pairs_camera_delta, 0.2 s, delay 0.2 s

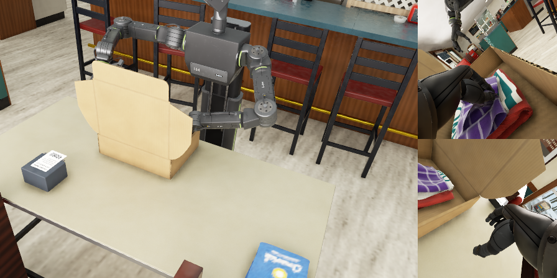R -489 -205 1677, -8 81 57, -17 56 -81, 59, tips 13 4 105, 17 75 105, 3 75 106, -10 75 103, -23 76 91. L -198 -21 1673, -39 66 64, 82 56 -7, 0, tips 12 -33 106, 18 -42 106, 4 -42 107, -11 -39 102, -23 -40 92. Base. Camera 1031, 9 -81 -58

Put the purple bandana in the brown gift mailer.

R: position x=+0 y=+0 z=+0 grip=-1 thumb thumb_x=+0 thumb_y=+0 thumb_z=+0 index index_x=+0 index_y=+0 index_z=+0 middle middle_x=+0 middle_y=+0 middle_z=+0 ring ring_x=+0 ring_y=+0 ring_z=+0 little little_x=+0 little_y=+0 little_z=+0 | L: position x=+4 y=-18 z=-14 rotation rx=+0.0 ry=+0.0 rz=+0.1 thumb thumb_x=+3 thumb_y=-26 thumb_z=-11 index index_x=-2 index_y=+15 index_z=-6 middle middle_x=+0 middle_y=+9 middle_z=-5 ring ring_x=+0 ring_y=+0 ring_z=+0 little little_x=+0 little_y=-1 little_z=+0 | base forward=+0 left=+0 turn_left=+0.0
